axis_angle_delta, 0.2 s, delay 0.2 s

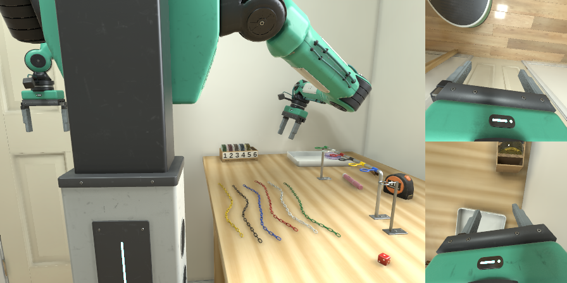R 616 -480 116, -3 37 -93, 94 33 10, 73. L 315 388 202, 0 0 -100, 0 100 0, 110. Base. Camera -571 -141 333, 98 -1 -20, -1 -100 -1

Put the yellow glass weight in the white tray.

right position: 0.8 7.8 0.2; rotation: 0.91 0.35 -0.21 18.0
left position: 0.0 0.0 0.0
base: 0.0 0.0 0.0
